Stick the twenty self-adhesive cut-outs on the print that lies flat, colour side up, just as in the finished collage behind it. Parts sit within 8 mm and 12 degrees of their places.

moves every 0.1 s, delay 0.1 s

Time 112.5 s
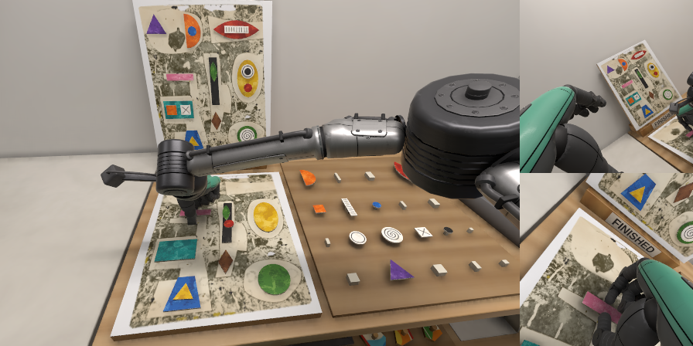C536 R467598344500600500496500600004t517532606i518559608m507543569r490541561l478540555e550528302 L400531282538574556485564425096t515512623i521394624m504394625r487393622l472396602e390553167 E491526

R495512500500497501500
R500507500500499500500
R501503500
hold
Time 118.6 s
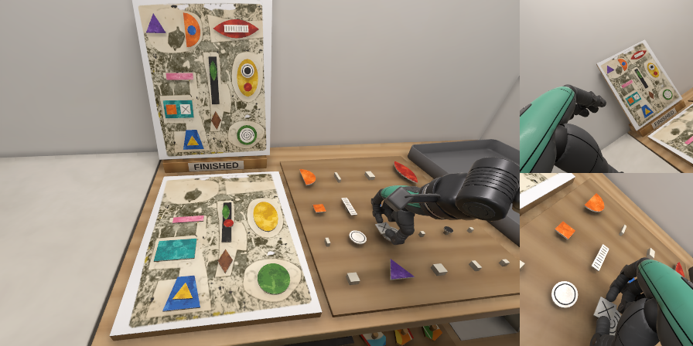C536 R566597334499600501488499599011t517528606i518564608m507543568r490541561l478540555e626540247 L400531282538574556485564425096t515512623i521394624m504394625r487393622l472396602e390553167 E491526

R446499495
R447499494
R446501493
R446499494e463482546
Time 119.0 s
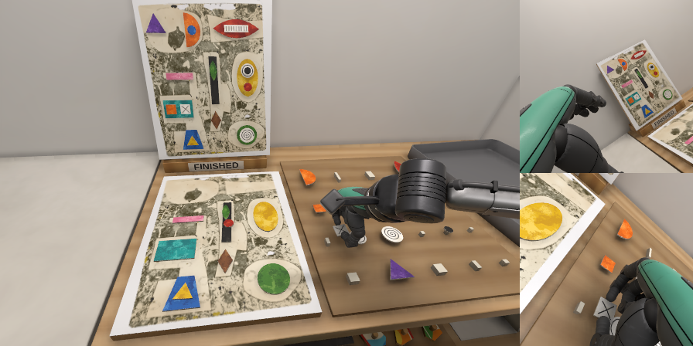C536 R543596332499600501488499599011t517528606i518564608m507543568r490541561l478540555e618532266 L400531282538574556485564425096t515512623i521394624m504394625r487393622l472396602e390553167 E491526

R446499495500501500500e459483544
R446499494e454488541
R446500494e453491536
R446500494e452492531
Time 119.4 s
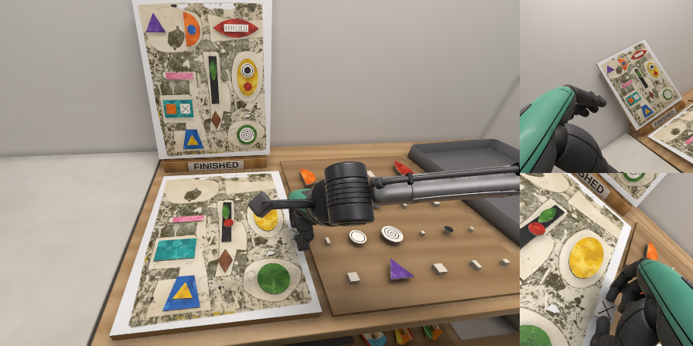C536 R517596329500600500489500599011t517528606i518564608m507543568r490541561l478540555e601525285 L400530282538574556485564425096t515512623i521394624m504394625r487393622l472396602e390553167 E491526

R446499494e450495527
R446499493e448498523
R446501494e447502519
R445499495e447501514
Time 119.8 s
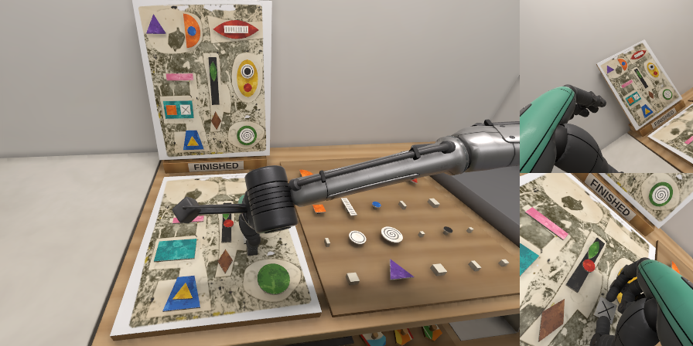C536 R497597327500600500489500599011t517528606i518564608m507543568r490541561l478540555e579524297 L400531282538574556485564425096t515512623i521394624m504394625r487393622l472396602e390553167 E491526

R449502494e450504510
R454504494e454506506
R464508496e464507503
R477511498
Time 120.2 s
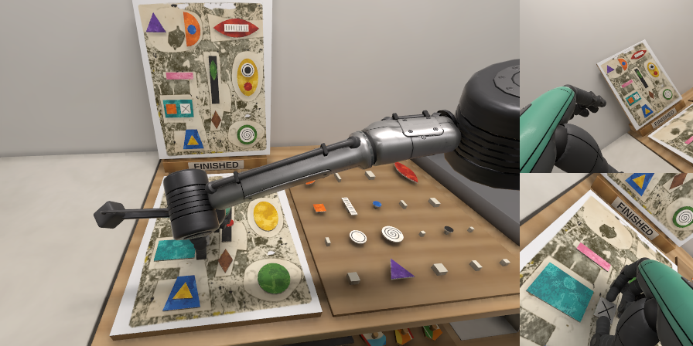C536 R473597324500600500489500599011t517528606i518564608m507543568r490541561l478540555e558525302 L400531282538574556485564425096t515512623i521394624m504394625r487393622l472396602e390553167 E491526

R490512499
R497509499
R500504500
hold
